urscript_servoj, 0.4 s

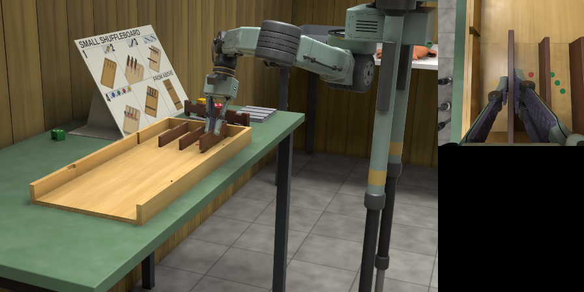R joints -79 107 87 134 89 100 -145, 563 161 59, 0 41 -91, 100 1 0, 8. Torso joints 608. Base. Camera -140 1724 543, 38 -87 -30, -91 -41 1
servoj([-1.3756, 1.8753, 1.5205, 2.3334, 1.5559, 1.7414, -2.5281])
rq_move(238)
set_torso([0.608])
set_base([0.000, 0.000, 0.0000])

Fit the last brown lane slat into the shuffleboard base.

servoj([-1.3678, 1.8712, 1.5318, 2.3394, 1.5625, 1.7374, -2.5408])
rq_move(254)
